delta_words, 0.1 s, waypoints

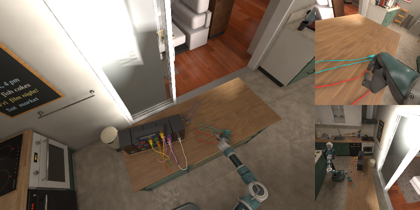R 372 1309 436, -22 93 29, 80 0 60, 2, tips 18 35 104, 19 59 105, 7 44 73, -10 40 65, -21 39 58. Base. Camera 2213, -12 84 53, 99 14 0

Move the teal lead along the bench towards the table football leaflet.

R left 60 down 13 away 41 tipnear 1 cw 1 tipright 1 open 6t500495502i499504502m500500501r500499501l500500501 B499500500
